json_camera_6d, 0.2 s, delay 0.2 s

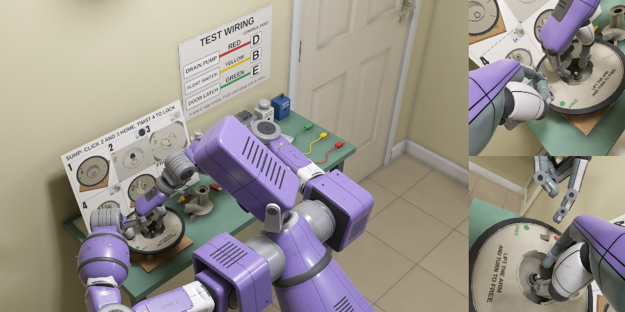R -244 210 1748, 0 75 66, -93 24 -27, 11, tips 15 28 124, 15 65 125, 6 43 75, -10 40 66. L -289 250 1634, 20 77 61, 31 54 -78, 0, tips 32 -78 94, 29 -110 121, 5 -40 64, -10 -37 58. Base. Camera 1337, -1 -77 -63
{"right": {"position": [-0.244, 0.210, 1.748], "rotation": [0.363, 0.611, -0.703, -0.932, 0.239, -0.273], "gripper": 0.011, "thumb": [0.015, 0.028, 0.124], "index": [0.015, 0.065, 0.125], "middle": [0.006, 0.043, 0.075], "ring": [-0.010, 0.040, 0.066]}, "left": {"position": [-0.289, 0.250, 1.634], "rotation": [0.930, -0.344, 0.132, 0.311, 0.540, -0.782], "gripper": 0.000, "thumb": [0.032, -0.078, 0.094], "index": [0.029, -0.110, 0.121], "middle": [0.005, -0.040, 0.064], "ring": [-0.010, -0.037, 0.058]}, "base": [0.000, 0.000, 0.000]}

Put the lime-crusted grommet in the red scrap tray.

{"right": {"position": [-0.243, 0.227, 1.762], "rotation": [0.363, 0.611, -0.704, -0.932, 0.239, -0.274], "gripper": 0.011, "thumb": [0.015, 0.028, 0.124], "index": [0.014, 0.065, 0.125], "middle": [0.006, 0.043, 0.075], "ring": [-0.010, 0.040, 0.067]}, "left": {"position": [-0.290, 0.250, 1.634], "rotation": [0.930, -0.344, 0.132, 0.311, 0.540, -0.782], "gripper": 0.000, "thumb": [0.032, -0.078, 0.094], "index": [0.029, -0.110, 0.121], "middle": [0.005, -0.040, 0.064], "ring": [-0.010, -0.037, 0.059]}, "base": [0.000, 0.000, 0.000]}
